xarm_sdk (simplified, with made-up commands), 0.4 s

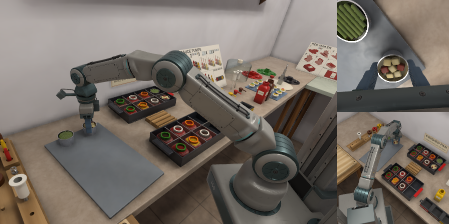R 634 -348 48, 0 0 -100, 11 -99 0, 54. Base. Camera 473 369 578, -19 -83 -53, -98 15 12
arm.set_servo_cartesian([634.0, -347.7, 47.9, 180.0, 0.2, 6.3])
arm.set_gripper_position(420)
base.move(0.0, 0.0, 0.0)

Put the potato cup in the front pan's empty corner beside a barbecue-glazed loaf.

arm.set_servo_cartesian([613.6, -347.7, 100.0, 179.9, -0.2, 5.8])
arm.set_gripper_position(382)
